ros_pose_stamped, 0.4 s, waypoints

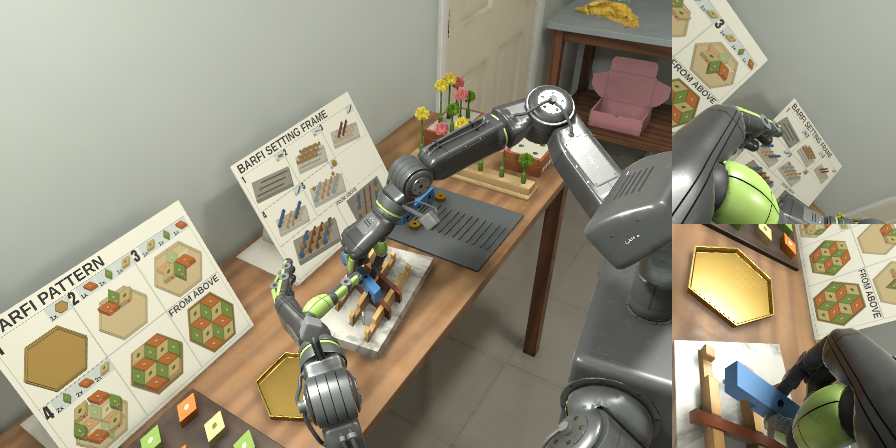R 511 -72 113, 4 -3 -100, 59 80 0, 5, tips 15 33 124, 16 62 125, 7 45 63, -10 42 56, -22 42 51. L 482 132 292, 8 -99 11, -99 -7 9, 96, tips 15 12 123, 21 -106 124, 4 -106 125, -13 -107 122, -28 -104 102. Base. Camera 68 756 932, 42 -69 -59, -88 -48 -7
right_pose: {position: {x: 0.5110, y: -0.0716, z: 0.1128}, orientation: {x: 0.313, y: 0.950, z: -0.010, w: 0.024}}
right_gripper: {position: 0.0049}
right_thumb: {thumb_x: 0.0153, thumb_y: 0.0334, thumb_z: 0.1237}
right_index: {index_x: 0.0159, index_y: 0.0623, index_z: 0.1246}
right_middle: {middle_x: 0.0069, middle_y: 0.0445, middle_z: 0.0631}
right_ring: {ring_x: -0.0099, ring_y: 0.0423, ring_z: 0.0560}
right_little: {little_x: -0.0218, little_y: 0.0420, little_z: 0.0508}
left_pose: {position: {x: 0.4825, y: 0.1317, z: 0.2925}, orientation: {x: 0.511, y: -0.430, z: 0.521, w: 0.531}}
left_gripper: {position: 0.0960}
left_thumb: {thumb_x: 0.0150, thumb_y: 0.0120, thumb_z: 0.1231}
left_index: {index_x: 0.0211, index_y: -0.1056, index_z: 0.1242}
left_middle: {middle_x: 0.0040, middle_y: -0.1062, middle_z: 0.1253}
left_ring: {ring_x: -0.0126, ring_y: -0.1069, ring_z: 0.1215}
left_little: {little_x: -0.0281, little_y: -0.1044, little_z: 0.1022}
base: {forward: 0.0000, left: 0.0000, turn_left: 0.000}

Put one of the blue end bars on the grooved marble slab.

right_pose: {position: {x: 0.5011, y: -0.0341, z: 0.1107}, orientation: {x: 0.260, y: 0.965, z: -0.011, w: 0.037}}
right_gripper: {position: 0.0000}
right_thumb: {thumb_x: 0.0160, thumb_y: 0.0440, thumb_z: 0.1202}
right_index: {index_x: 0.0173, index_y: 0.0523, index_z: 0.1214}
right_middle: {middle_x: 0.0069, middle_y: 0.0446, middle_z: 0.0631}
right_ring: {ring_x: -0.0104, ring_y: 0.0419, ring_z: 0.0567}
right_little: {little_x: -0.0214, little_y: 0.0420, little_z: 0.0508}
left_pose: {position: {x: 0.4829, y: 0.1315, z: 0.2922}, orientation: {x: 0.511, y: -0.431, z: 0.521, w: 0.530}}
